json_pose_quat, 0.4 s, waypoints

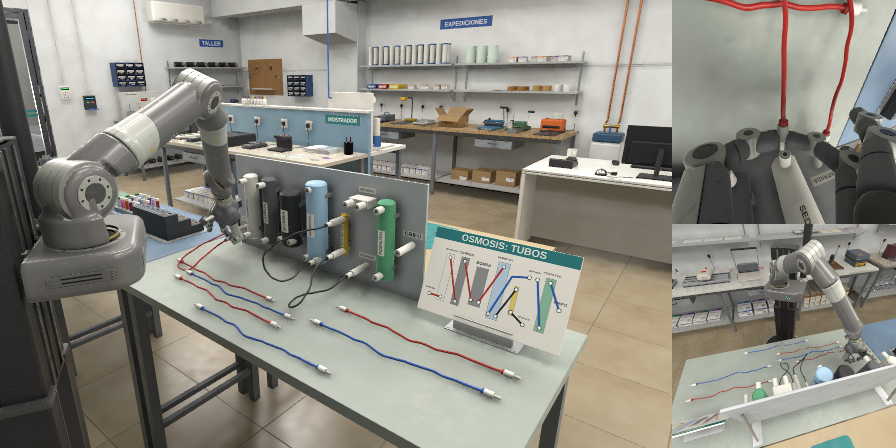R 421 618 95, 10 41 -91, -40 85 34, 6, tips 0 -17 158, 30 94 177, 0 12 161, -30 94 177. Base. Camera 232 -1011 670, 33 89 -31, 94 -35 -1
{"arm": {"position": [0.421, 0.618, 0.095], "rotation": [0.093, -0.188, 0.958, 0.196], "gripper": 0.006, "thumb": [0.000, -0.017, 0.158], "index": [0.030, 0.094, 0.177], "middle": [0.000, 0.012, 0.161], "ring": [-0.030, 0.094, 0.177]}, "base": [0.000, 0.000, 0.000]}

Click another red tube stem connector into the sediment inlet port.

{"arm": {"position": [0.379, 0.575, 0.112], "rotation": [0.124, -0.072, 0.975, 0.171], "gripper": 0.000, "thumb": [0.000, 0.001, 0.146], "middle": [0.000, -0.016, 0.141], "ring": [-0.030, 0.095, 0.176]}, "base": [0.000, 0.000, -0.001]}
